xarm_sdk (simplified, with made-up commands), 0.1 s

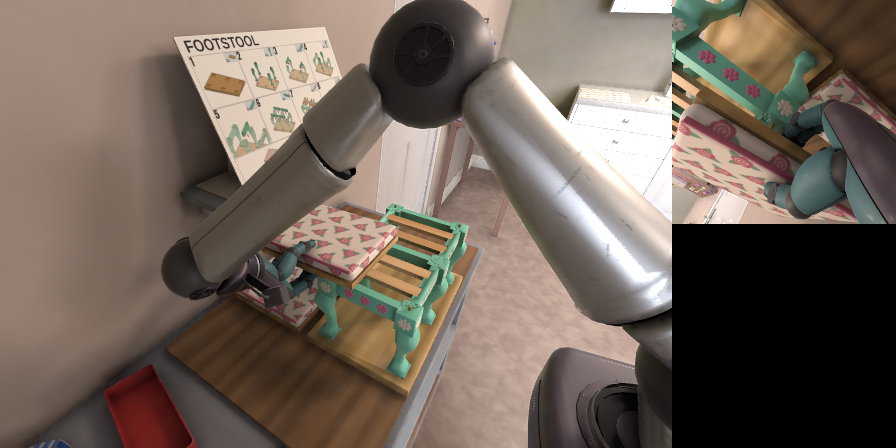R 518 -180 268, -23 -97 2, -5 -1 -100, 30, tips 14 23 124, 24 68 125, 6 68 125, -10 43 55, -22 42 51. Base. Camera 302 255 659, 30 -78 -55, -93 -37 1
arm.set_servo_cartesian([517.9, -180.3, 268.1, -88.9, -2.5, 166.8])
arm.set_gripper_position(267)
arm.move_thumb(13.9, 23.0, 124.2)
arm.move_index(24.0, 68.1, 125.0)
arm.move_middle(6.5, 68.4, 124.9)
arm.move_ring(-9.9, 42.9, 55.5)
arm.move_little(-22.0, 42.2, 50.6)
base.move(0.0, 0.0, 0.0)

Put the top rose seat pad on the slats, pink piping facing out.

arm.set_servo_cartesian([467.4, -175.4, 270.7, -89.7, -1.8, 166.4])
arm.set_gripper_position(139)
arm.move_thumb(17.8, 55.0, 113.2)
arm.move_index(22.1, 53.3, 121.0)
arm.move_middle(5.7, 53.6, 119.1)
arm.move_ring(-10.0, 42.7, 55.6)
arm.move_little(-21.4, 41.4, 51.1)
